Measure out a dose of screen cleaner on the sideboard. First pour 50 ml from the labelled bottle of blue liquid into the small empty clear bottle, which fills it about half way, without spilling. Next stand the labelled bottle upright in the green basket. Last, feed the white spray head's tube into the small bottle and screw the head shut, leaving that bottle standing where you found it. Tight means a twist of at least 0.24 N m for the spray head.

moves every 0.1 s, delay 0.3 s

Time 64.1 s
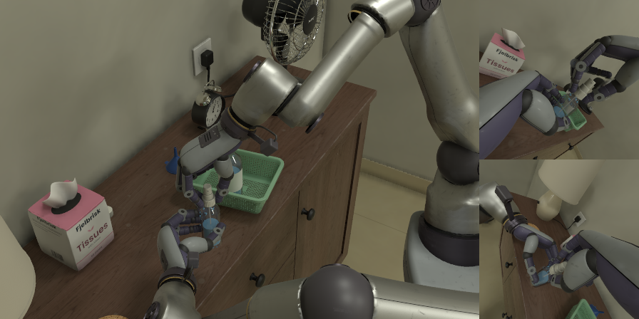C539 R479681445499600502401500486016t516531637i524565638m505562637r489528571 L479697444561519577577504437031t517474637i524427638m506426638r486428634

R501500502501546502500
R501500502501547501500
R502501501501547501500
R502501501501546501500
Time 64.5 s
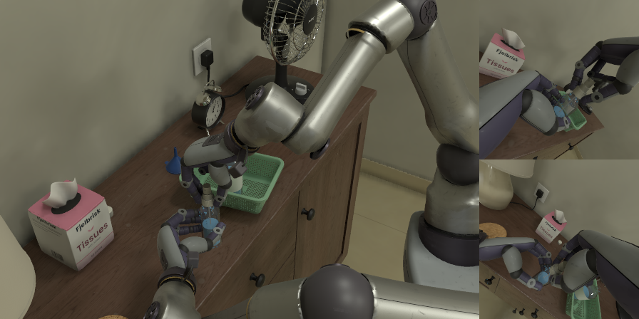C539 R479681445498600502413498550016t516531637i524565638m506562637r489528571 L479697444561519577577504437031t518474637i524426638m506426638r486428634

R502501500500545500500
R502501500500543500500 Lt499469490
R502501500501532500500
R502501500501521499500
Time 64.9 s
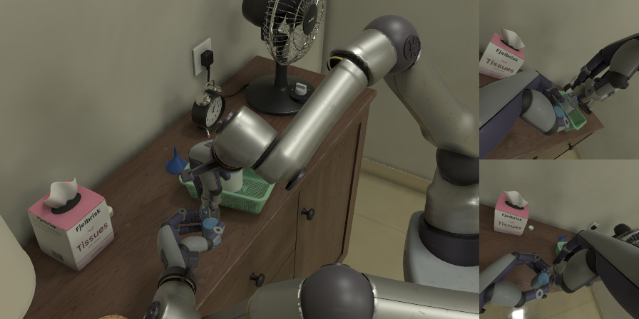C539 R479681446498600502464497593016t516530637i524565638m506562637r489528571 L479697444561519577577504437031t518474637i524426638m506426638r486428634

R501501500500511499500
hold
hold
Rt502511497i500495498m500496498r500500499
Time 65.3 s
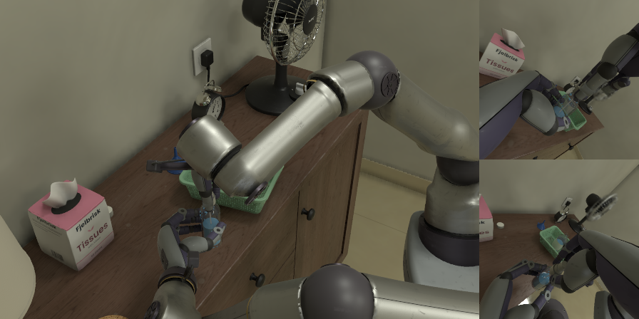C539 R480681446498600502506498600016t516531637i524565638m505562637r489528571 L479697444562519577577504437031t518474637i524426638m506426638r486428634

Rt501504499i500498499m500499499
Rt500499500i500501500m500501500r500500501
Rt500499500i500501500r500500501
Rt500499500i500502500m500502500
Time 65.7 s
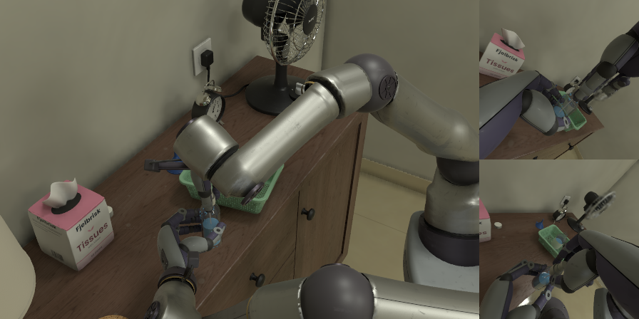C539 R480681446498600502507498600016t516530637i524565638m505562637r489528571 L479697444562519577577504437031t517474637i524426638m505426638r486428634

Rt500499500i500503500m500503500
Rt501496500i501507500m500507500r500500502
Rt501493499i501510500m500513500r500501509
Rr500501510
